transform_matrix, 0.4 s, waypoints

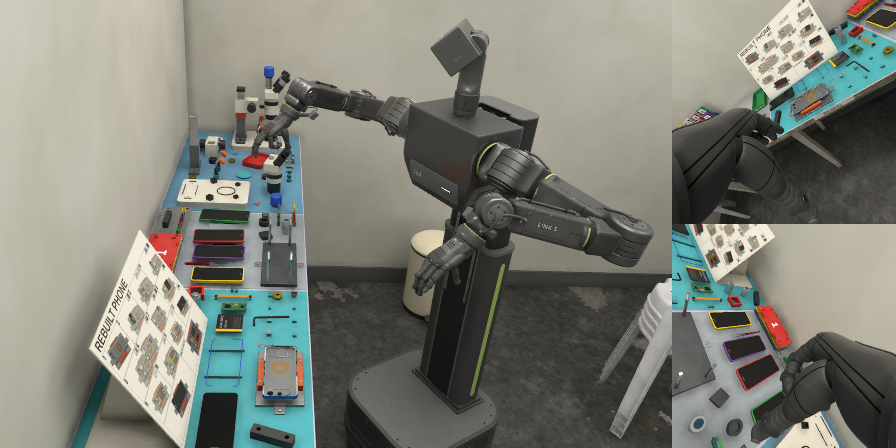R 375 -430 281, 0 0 -100, 100 0 0, 58, tips 13 -7 104, 16 25 74, 3 101 103, -11 102 97, -14 26 59. L 386 321 268, 0 0 -100, -97 25 0, 81, tips 13 10 103, 18 -89 104, 3 -90 105, -11 -90 102, -24 -88 86. Base. Camera 1230 1095 1016, -51 -71 -48, -83 55 7
right matrix: 0.004 1.000 -0.003 0.375 1.000 -0.004 0.000 -0.430 0.000 -0.003 -1.000 0.281; gripper: 0.058; thumb: 0.013 -0.007 0.104; index: 0.016 0.025 0.074; middle: 0.003 0.101 0.103; ring: -0.011 0.102 0.097; little: -0.014 0.026 0.059
left matrix: -0.255 -0.967 -0.001 0.386 -0.967 0.255 0.002 0.321 -0.002 0.001 -1.000 0.268; gripper: 0.081; thumb: 0.013 0.010 0.103; index: 0.018 -0.089 0.104; middle: 0.003 -0.090 0.105; ring: -0.011 -0.090 0.102; little: -0.024 -0.088 0.086
base: 0.000 0.000 0.000

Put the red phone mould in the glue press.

right matrix: 0.005 1.000 0.001 0.375 1.000 -0.005 0.002 -0.430 0.002 0.001 -1.000 0.281; index: 0.016 0.027 0.067; ring: -0.012 0.102 0.097; little: -0.016 0.028 0.053
left matrix: -0.254 -0.967 0.003 0.386 -0.967 0.254 0.002 0.321 -0.003 -0.002 -1.000 0.268
base: 0.020 -0.090 0.004
